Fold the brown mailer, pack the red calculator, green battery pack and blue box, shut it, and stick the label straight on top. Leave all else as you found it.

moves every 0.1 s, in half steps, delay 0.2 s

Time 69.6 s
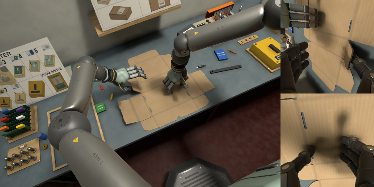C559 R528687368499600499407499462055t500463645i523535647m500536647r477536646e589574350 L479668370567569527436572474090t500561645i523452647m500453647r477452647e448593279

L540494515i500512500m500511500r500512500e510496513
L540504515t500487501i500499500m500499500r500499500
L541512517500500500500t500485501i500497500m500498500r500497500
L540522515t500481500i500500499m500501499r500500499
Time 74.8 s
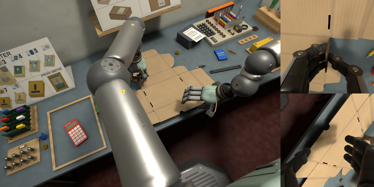C559 R543668330447582521423443530075t500453645i523546647m500546647r477545647e641577354 L481668373500600499408500462000t500508644i523493647m500493646r477494646e474575303

R495540510514506522500e570594447 L500498496t500476486i500517492
R483526522513502525500
R468510532515498528500 L497508492503500501500
R462506533516498530500 L495518489507500503500
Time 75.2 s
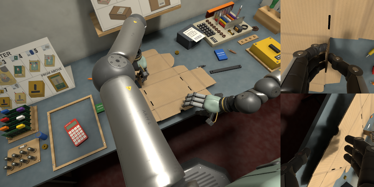C559 R543676330437572530436430532075t500453645i523546647m500546647r477545647e656599345 L481667374501600498408500462000t500508644i523493647m500493646r477494646e477574304

R470502524514498522500 L494524487509500504500
R485498510 L496522486512500504500t500477487i500516492
L497516488511500503500t500489495i500508497m500506498r500507498
R497498499501500502500 L500508493t500501500i500500501m500500501r500501500
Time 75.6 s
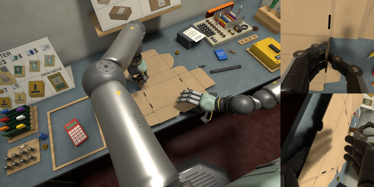C559 R537678337425555536450417524075t500453645i523546647m500546647r477545647e657608341 L480672372498600503408499462000t500508644i523493647m500493646r477494646e472575301

L502502496503500501500i500499500m500499500r500499500
Rt500499500 L502502496
Lt500500499i500499499m500499499r500499499
L500502496t500498499i500501499m500501499r500501499
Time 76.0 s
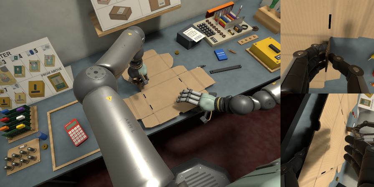C559 R536678337424555536451416524075t500453645i523546647m500546647r477545647e657609341 L480673372497600508408500462001t500511645i523492648m500492647r477493647e467576299

L506500480t500502499i500497499m500497499r500497499
L515496453497502499500t500507500i500491500m500494500r500493500e474488485
R501498497 L522494437493500497500t500512500i500487499m500490500r500489500
L523494431491500496500t500514501i500487500m500488501r500487501
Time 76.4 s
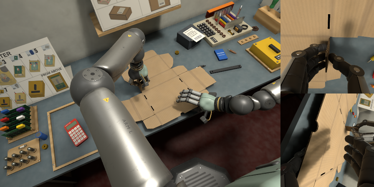C559 R536678337424554536451416524076t500452645i523546647m500546647r477545647e657609341 L481674369497600507408500462003t500511644i523490647m500491646r477492646e465577297

L525498437491500496500t500513501i500489500m500487501r500487501
L529502451493500497500t500512500i500490500m500487500r500487500
Rt500501499 L537512472t500512500i500489500m500487500r500488500
L546522497t500512500i500489500m500488500r500489500
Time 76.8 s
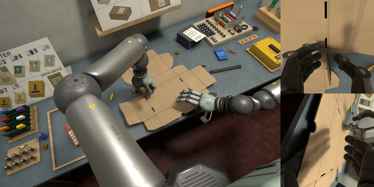C559 R536678337424554536451416524076t500452645i523546647m500546647r477545647e657609341 L486673356499600502407500462026t500523645i523478647m500480646r477480647e458575293

L543530508t500508500m500492500r500492500
L531534509
L519536504
L509540499
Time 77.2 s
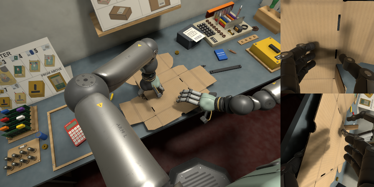C559 R536678337424554536451416524075t500453644i523546647m500546647r477545647e657609341 L495678354500600500407500462051t500535645i523466647m500466647r477467647e462578295

Rt500500501 L501536497500500500500
L498534497499500503500
L495530496
Rt500503501 Li500496502
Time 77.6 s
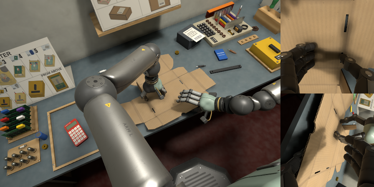C559 R536678337424554536451416523077t500451644i523546647m500546647r477545647e657609341 L498685355500600500407500462054t500537645i523467645m500465646r477465647e465583297

Rt500504500 Li500495502m500499501
Rt500505500 Li500494502
Rt500502500 Lm500499502
R509496499498496497500t500501500i500497500m500497500r500498500 Li500493502
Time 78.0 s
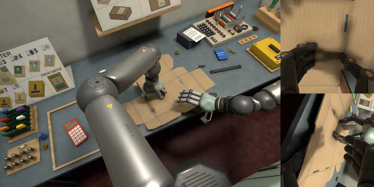C559 R536678337424554536451416523078t500450645i523546647m500546647r477545647e657609341 L498686355500600501407500462054t500537645i523468646m500465646r477465646e465584297

R526494500499490494500t500505500i500498500m500498500 Lr500499502
R527486505495490489500t500515500i500494500m500494500r500493500 Li500492502m500498502
R511476507492494484500t500525497i500490499m500490499r500488499
R495466515492496479500t500526496i500489499m500489499r500488499e484438531 L496526493
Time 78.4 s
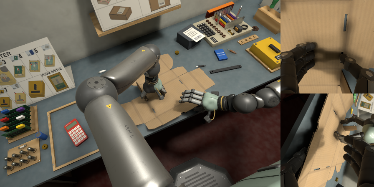C559 R540677337424556532448417522075t500451645i523544647m500544647r477544647e660606340 L498686356500600501407501462054t500537645i523466646m500465646r477465646e465584297

R485464521492498479500t500499500i500502500m500502500r500504500e465436538 Li500492501e518506510
R479466530494500483500t500492500e458442535
R477474538496500486500t500488500 Li500491501
R476484545496502490500t500494500
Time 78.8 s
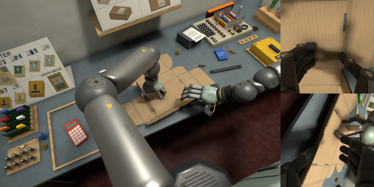C559 R539671340431567527438426525058t500461645i523538647m500537646r477536646e658595345 L498686356501600501407501462055t500537645i523466646m500465647r477465647e465583297

R477494550499502494500
R480506550 Lr500499501
R479514549t500502500 Lt500501501i500493502
R481526545t500502500e476504508
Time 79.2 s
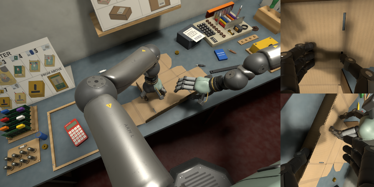C559 R534669348435572525434430527073t500451645i523542647m500542647r477543646e651588350 L498686356501600502408501462055t500537645i523464646m500464647r477465647e465583297

R482534539t500503500
R487530529
Rt500502501 Lt500502500i500494501r500499500
R495512515
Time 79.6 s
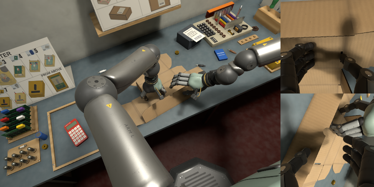C559 R531673356436572525433431527070t500454644i523543647m500542647r477543646e646589351 L498686356501600502408501462055t500536645i523464647m500464647r477464647e465583297

hold
Lm500500501
hold
R497504507
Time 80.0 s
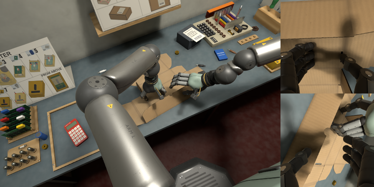C559 R531674356436573524432432528069t500455644i523543647m500542647r477543646e646589352 L498686356501600502408501462055t500537645i523464647m500464647r477465647e466583297

R502492496 Lt500502500m500500501
R508484486t500501501 Li500494501
R511480476t500501501 Lr500498500
R514482470t500502501 Lt500502501m500499500
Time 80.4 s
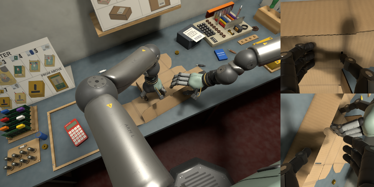C559 R531672355436573525433431528070t500454645i523543647m500542647r477543646e646589351 L498686356501600501408501462055t500537645i523464647m500464647r477465647e465583297

R515488467
R515496467e512496497
R517500466t500502500 Lm500500501
R515506467 Lt500503501
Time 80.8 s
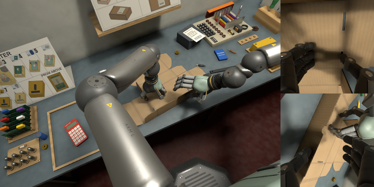C559 R534669348435572526433430527070t500455646i523543647m500542647r477543646e650588350 L498686356500600501408501462055t500537645i523464646m500464646r477464646e465583297

R515514467t500500499 Li500495502
R510512475 Lr500498501
hold
hold
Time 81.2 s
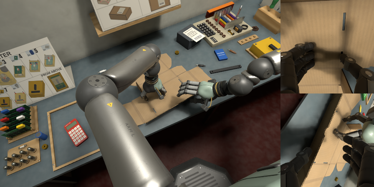C559 R538670342435572526433430527068t500456646i523543647m500542647r477543646e653589349 L498686356500600501408501462055t500537645i523464646m500464646r477465646e466583297

hold
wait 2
R496500500
hold
hold
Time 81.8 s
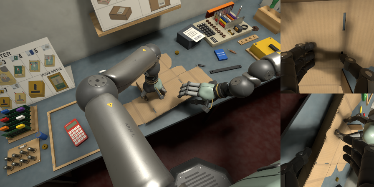C559 R538671341435572526433430527069t500456645i523543647m500542647r477543646e653590349 L498686356500600501408501462055t500537645i523464646m500465646r477465646e466583297

hold
R517508508500484500500t500503500i500497500m500497500r500497500 L496522490
R538516519499468503500t500502500i500499500m500499500r500498500 L496518490
R549520521500464504500t500512499i500494500m500494500r500494500 L496516490t500503500
R552522519500464504500t500502500i500498500m500498500r500498500 Lr500498501
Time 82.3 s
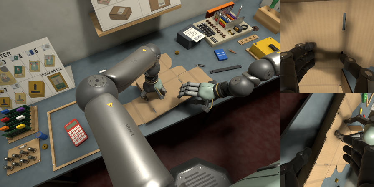C559 R538671341435572524433430525069t500456645i523543647m500542647r477543646e656590348 L498686356500600501408501462055t500537645i523464647m500464647r477465646e466582297

R549522519500464504500t500505500i500497500m500497500r500497500e539484480
R548522520500462504500t500498500 Lt500501500
R545520519500462504500t500499500 Lt500499500i500496501
R543518520499464503500 Lt500498500
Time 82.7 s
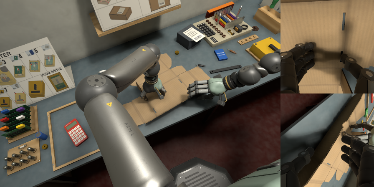C559 R550676346428569504431428504059t500461645i523539647m500539647r477539646e668587342 L498686356500600501408501462058t500539645i523464647m500464647r477464647e465582297

R530510526498472501500
R514502529498480501500 Lt500497500i500501500m500502500r500501500
R495492534500490500500 Lt500494499i500504499m500504499r500504499
R483484537500496500500 Lt500492498i500505499m500505499r500505499
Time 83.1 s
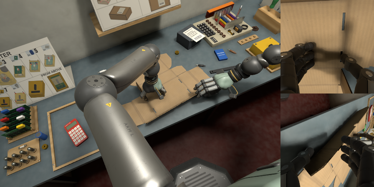C559 R559680351427567485434426486059t500461645i523538647m500538647r477538646e670585341 L497686356500600501408501462057t500538645i523463647m500464647r477464647e465582297

R475482535500494500500 L496516490496500505500t500493499i500504500m500504500r500504500
R467482530500490500500 Lt500496499i500502500m500502500r500502500
R460482523502488499500e450490529 Lt500504501i500499501m500498501r500498501
R457482518502486499500e445488529 Li500498501
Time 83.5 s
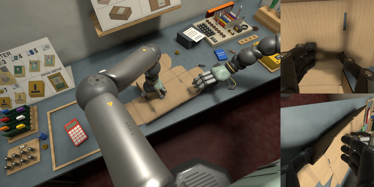C559 R557677358428567480436425482060t500461645i523538647m500538647r477538646e665584344 L498686356500600501408500462050t500533644i523466646m500466646r477466646e466583298

R453486508501486497500e443490526 Li500498501r500497501
R452490499502484496500 Lm500498501
R453492489502484496500 L496516490i500499501
R455494481502484496500 Lt500502500
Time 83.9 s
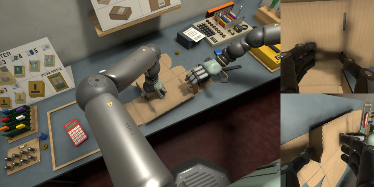C559 R550674362431567474437426476061t500460645i523538647m500538647r477538646e655582349 L498686356500600501408500462053t500535645i523465646m500465646r477465646e465582297

R458496474502488499500t500501500
R463500467500492500500 Lt500502500
R469504462 Lm500499501
R475506459t500502500 Lr500499501
